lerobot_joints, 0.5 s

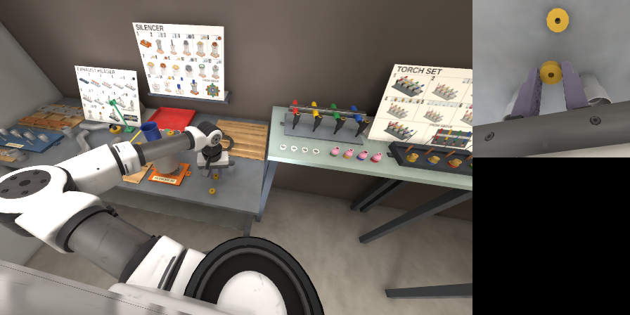R joints -85 101 99 122 85 76 -51, 610 175 59, 0 0 -100, -27 96 0, 25. Torso joints 561. Base. Head 11 49. Camera 247 16 610, 65 13 -75, 20 -98 0
{"j1.pos": -85.2, "j2.pos": 101.4, "j3.pos": 99.5, "j4.pos": 122.4, "j5.pos": 85.5, "j6.pos": 75.9, "j7.pos": -51.2, "grip.pos": 22, "t1.pos": 561.3, "forward.pos": 0.0, "left.pos": 0.0, "turn_left.pos": 0.0, "pan.pos": 11.4, "tilt.pos": 48.6}

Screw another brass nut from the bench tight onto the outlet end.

{"j1.pos": -91.5, "j2.pos": 109.6, "j3.pos": 88.1, "j4.pos": 117.6, "j5.pos": 71.8, "j6.pos": 82.8, "j7.pos": -57.6, "grip.pos": 0, "t1.pos": 561.3, "forward.pos": 0.0, "left.pos": 0.0, "turn_left.pos": 0.0, "pan.pos": 11.3, "tilt.pos": 48.6}
